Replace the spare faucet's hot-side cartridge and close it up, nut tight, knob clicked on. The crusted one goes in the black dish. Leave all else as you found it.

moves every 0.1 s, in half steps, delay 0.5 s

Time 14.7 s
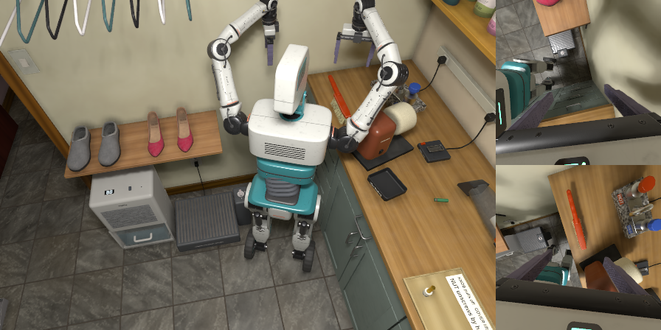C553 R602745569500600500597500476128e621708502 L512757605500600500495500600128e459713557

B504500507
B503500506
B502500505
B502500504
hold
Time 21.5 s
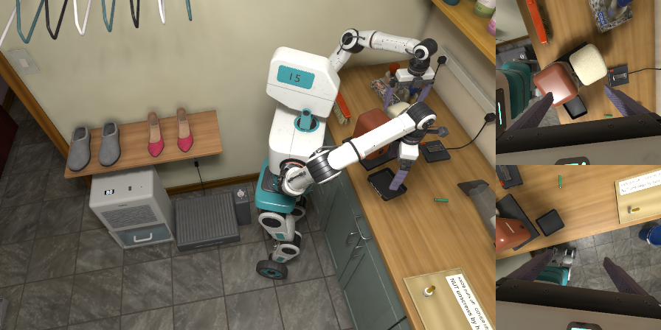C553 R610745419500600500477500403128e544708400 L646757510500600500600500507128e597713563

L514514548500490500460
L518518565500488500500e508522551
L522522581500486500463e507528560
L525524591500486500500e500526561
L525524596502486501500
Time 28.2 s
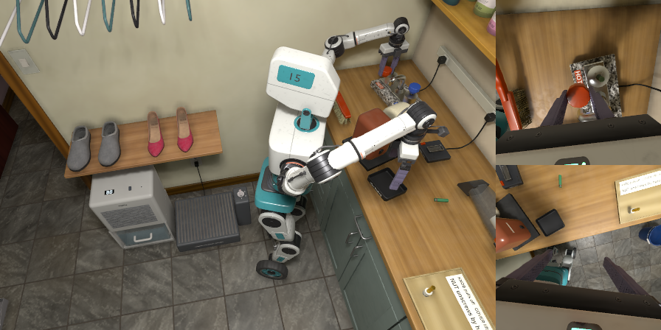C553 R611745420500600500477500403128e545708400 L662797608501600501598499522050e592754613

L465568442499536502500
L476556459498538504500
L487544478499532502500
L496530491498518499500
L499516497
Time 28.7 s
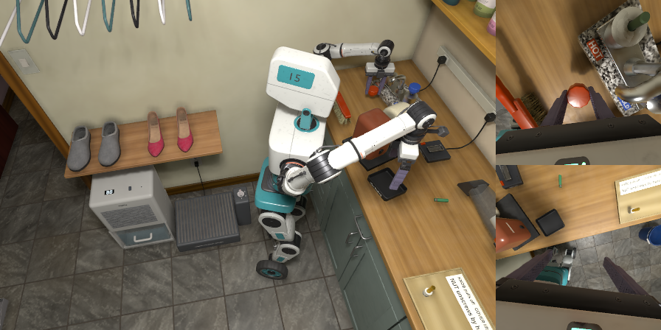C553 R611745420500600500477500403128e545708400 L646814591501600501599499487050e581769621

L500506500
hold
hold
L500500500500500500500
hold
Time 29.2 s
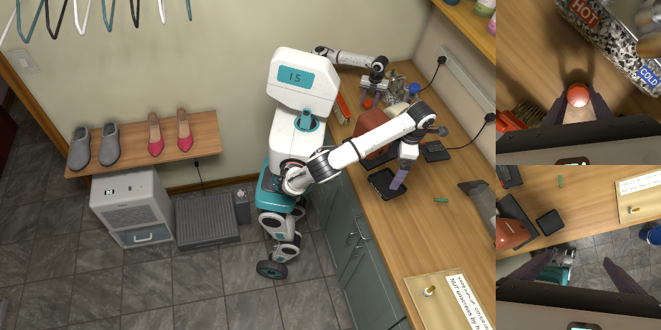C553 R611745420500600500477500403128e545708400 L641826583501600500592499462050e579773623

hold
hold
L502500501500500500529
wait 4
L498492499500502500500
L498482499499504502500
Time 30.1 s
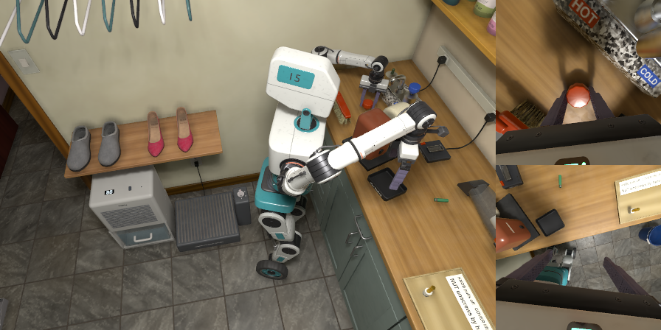C553 R611745420500600500477500403128e545708400 L641826583501600500592500462050e579774623

L498462499499508502500
L502444505500510500503
L508440533500512500500
L517446563500512500500
L523452582500512500500
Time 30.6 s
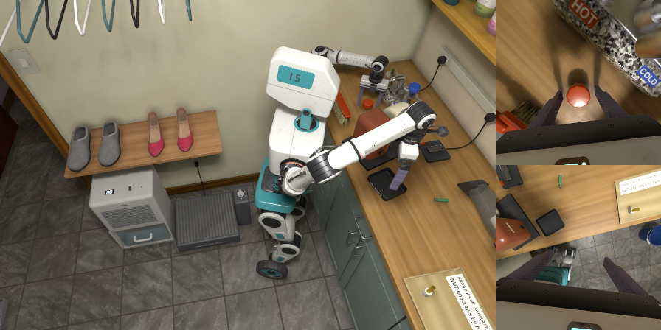C553 R611745420500600500477500403128e545708400 L641826583501600500592500461079e579773623

L531456588502512501500
L539458585502512501500
L549458579503512499500
L567460561503512499500e544442471
L584464547503510499500e557430455
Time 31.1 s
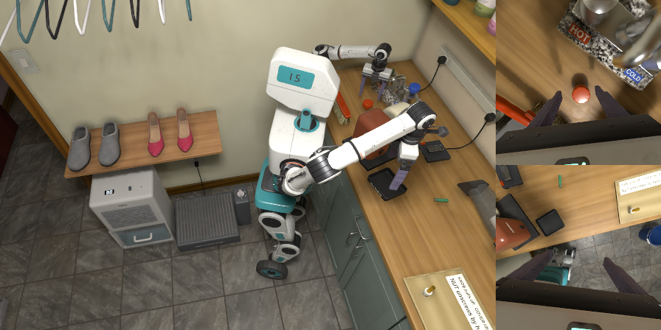C553 R611745420500600500477500403128e545708400 L643812590500600499588500452082e580771622

L584468534504510497500
L577474526503510499500
L568480521503508499500
L558492518504506497500
L541504512504506497500
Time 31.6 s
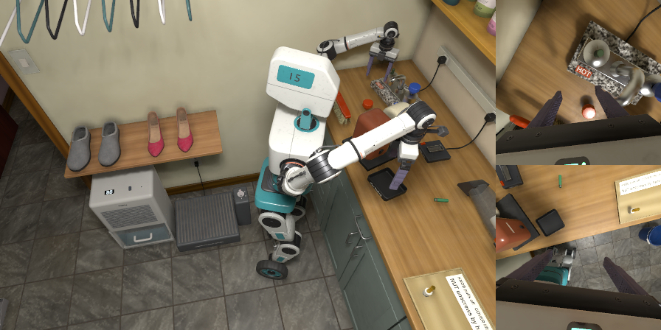C553 R610745420500600500477500403128e545708400 L655800612499600499582500442082e587762618

L520514506
L505514503
L501510503
hold
hold
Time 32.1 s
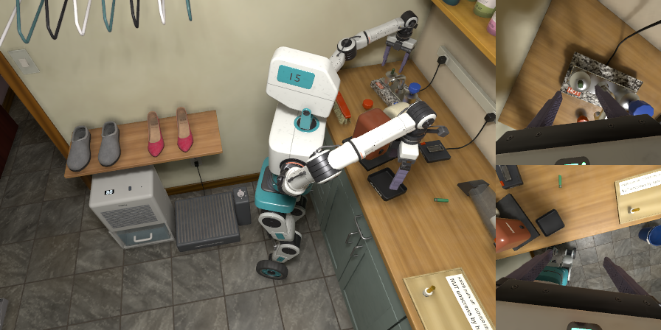C553 R611745420500600500477500403128e545708400 L675794619499600499577500436082e606750600

hold
hold
L500510500
L498520499
L498536499
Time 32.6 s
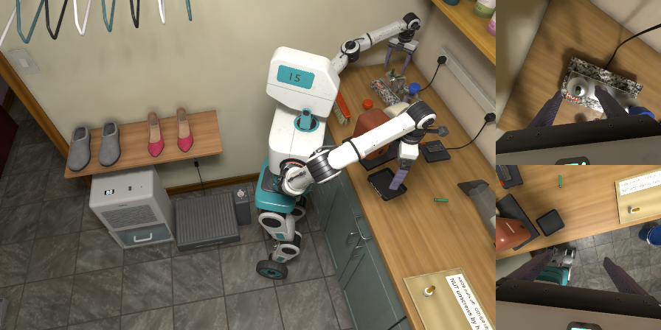C553 R611745420500600500477500403128e545708400 L677796619500600500576500435082e608751599

L500548500
L502554501
L502552501
L500538500
L498524499
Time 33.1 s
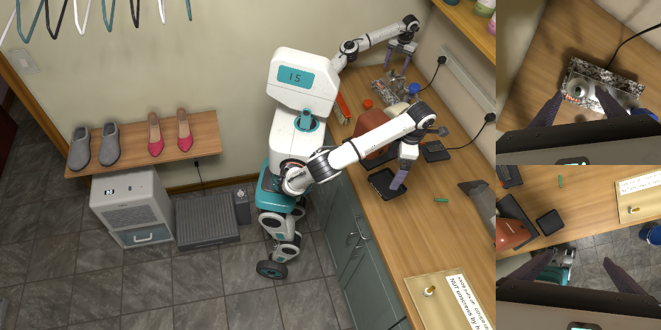C553 R611745420500600500477500403128e545708400 L677799619500600500576500435082e607752600

L500510500
hold
L500500500
L500500500500500500475
L500500500
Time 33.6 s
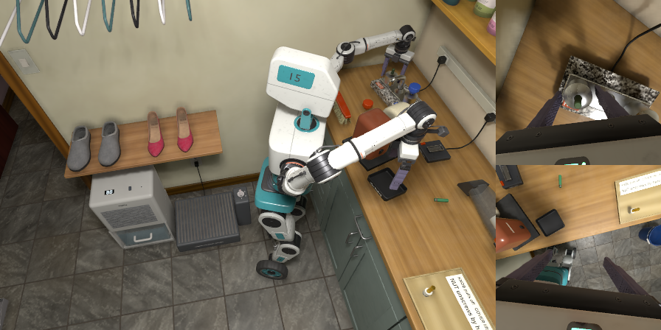C553 R611745420500600500477500403128e545708400 L677812619500600500576500435082e605758605

hold
hold
hold
hold
L500498500
L500486500
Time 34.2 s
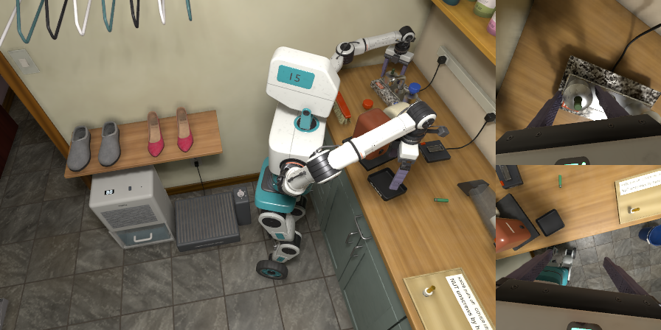C553 R611745420500600500477500403128e545708400 L677813620500600500576500435080e604758606

L500470500
L500448500500498500500
L500428500
L501418498
L495420502
L470444523500498500500
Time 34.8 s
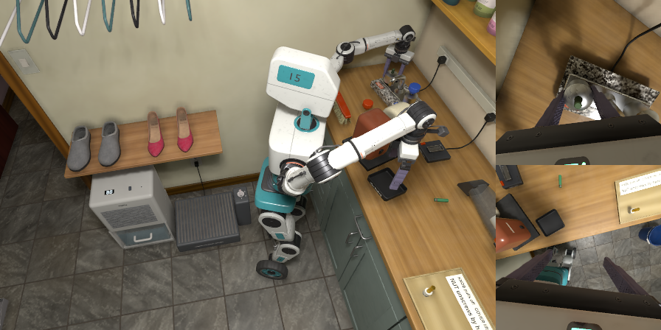C553 R611745420500600500477500403128e545708400 L677811620500600500576500435063e604758605

L444474548
L428502562
L426522561499498502500e428524566
L432542553
L441560546
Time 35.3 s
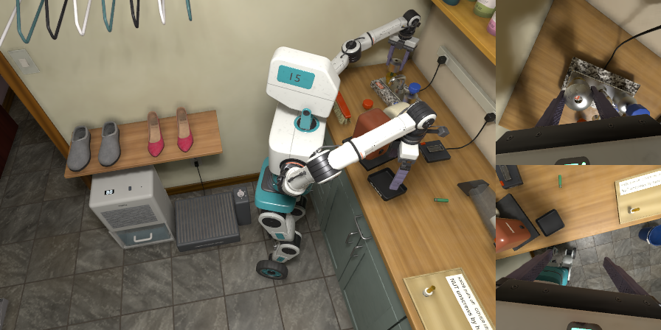C553 R611745419500600500477500403128e545708400 L676791620500600500576500435063e609750597

L454580537
L469590525500498500500
L484592514
L493586505
L496568503
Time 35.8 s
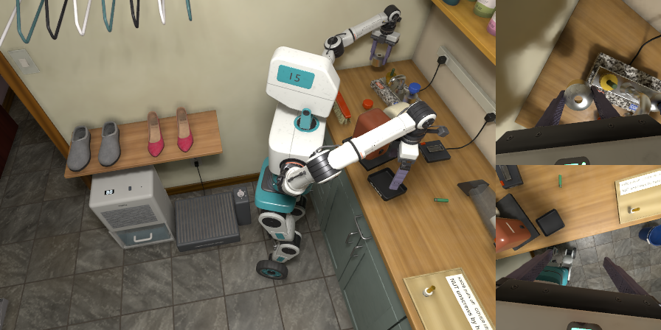C553 R611745420500600500477500403128e545708400 L657796636500600500577500437063e592755613

L499548502500498500500
L500530500
L501516498
L501508498
hold
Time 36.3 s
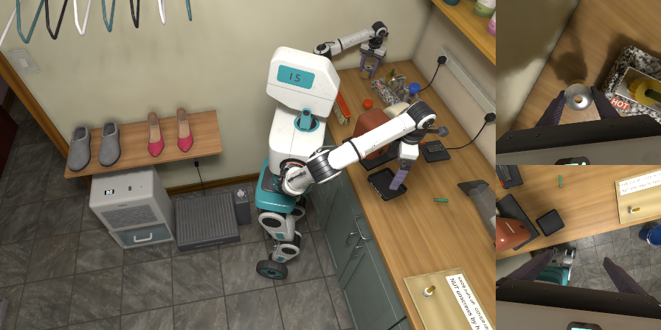C553 R611745420500600500477500403128e545708400 L651820641500600500578500437063e581770622

hold
L500500500
hold
hold
hold
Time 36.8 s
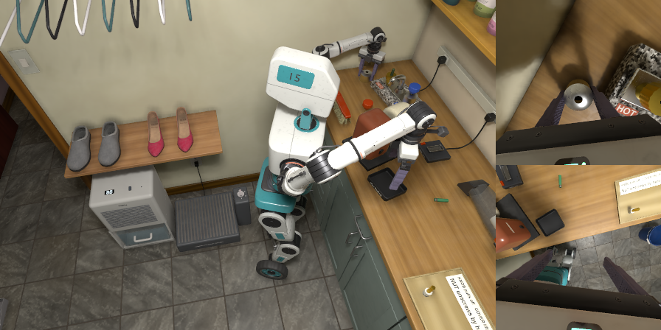C553 R610745420500600500477500403128e545708400 L651826641500600500578500438063e580773622

L502502501500500500520
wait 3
L498498499
L498488499500504500500
L500476500500508500500
L500456500500512500500
L500434500500514500486
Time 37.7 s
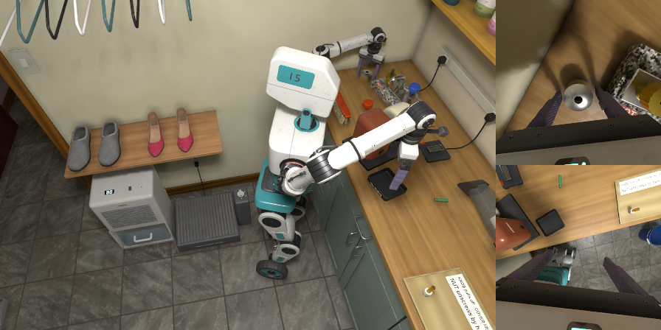C553 R611745420500600500477500403128e545708400 L651826641500600500578500438083e580773622

L504420497500516500500
L508416493500516500500
L523418482500516500500
L538424470502516501500
L551440457502516501500
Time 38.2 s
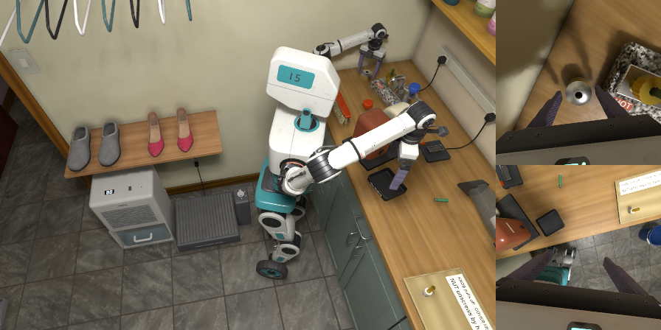C553 R611745420500600500477500403128e545708400 L651819641500600500574500433083e581771622

L563458447500516500500
L569476443500516500500
L569490443500516500500
L559502451500514500500
L546512463501510498500
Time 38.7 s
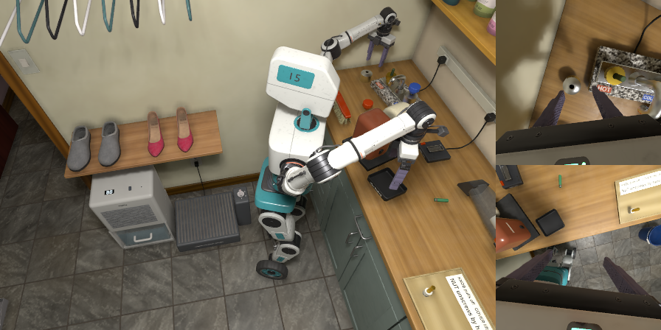C553 R611745420500600500477500403128e545708400 L657796636500600500562500422069e590759616

L528520481501506498500
L509522496
L500518500e494502512
L500512500e492498507
L500506500
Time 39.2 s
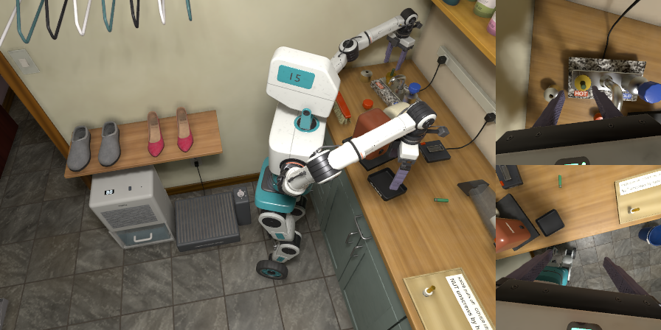C553 R611745420500600500477500403128e545708400 L675793621500600500550500414069e607751600

hold
hold
hold
L500500500
hold
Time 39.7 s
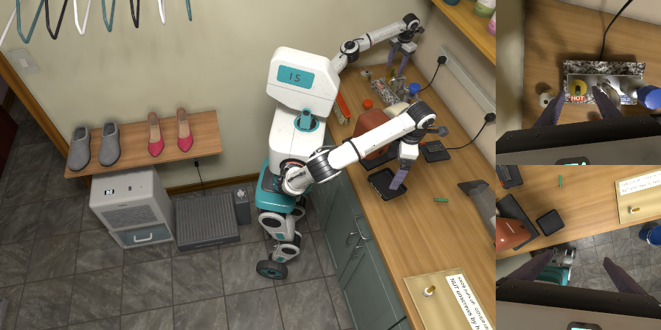C553 R611745420500600500477500403128e545708400 L677797619500600500549500413069e608752599

hold
L500510500
L500520500500502500500
L500536500500504500500
L499550502500504500500
L499546502500504500500
L500532500500504500500
L501516498
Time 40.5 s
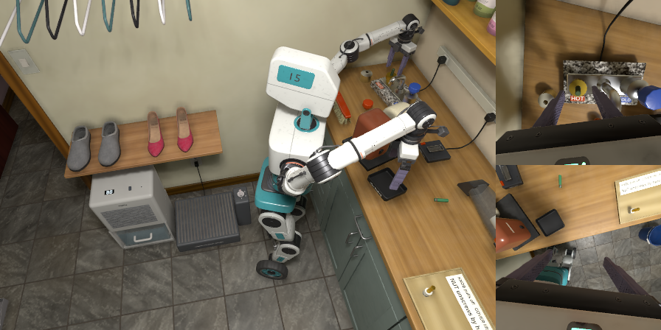C553 R611745420500600500477500403128e545708400 L677798619500600500549500413069e607752600

hold
L500500500
L499500502500500500460
L500500500500500500460
L500500500500500500460
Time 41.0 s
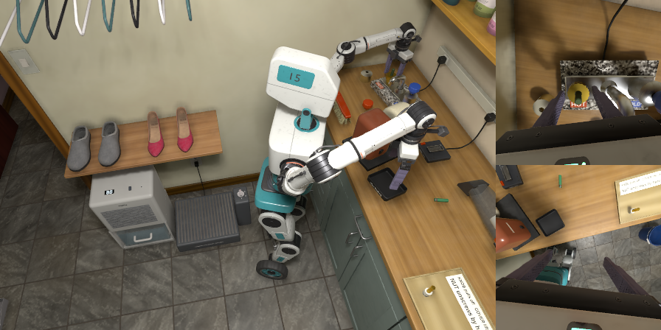C553 R611745420500600500477500403128e545708400 L677809620500600500546500411069e605757605

hold
L500500500500500500460
L501500498498500499490
L501500498498484499490
L500500500498442499490
